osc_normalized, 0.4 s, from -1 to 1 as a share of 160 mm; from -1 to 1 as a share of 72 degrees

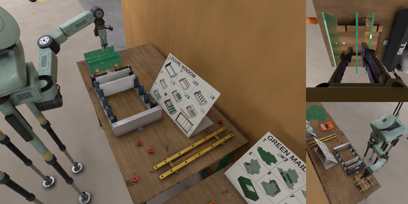R 647 394 170, 0 -2 -100, 0 -100 2, 24. Base. Camera 390 -849 871, 32 61 -72, 88 -47 0

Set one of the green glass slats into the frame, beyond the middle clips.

[0.044, 0.494, -0.027, 0.004, 0.002, -0.006, 0.60, 0.000, 0.000, 0.000]
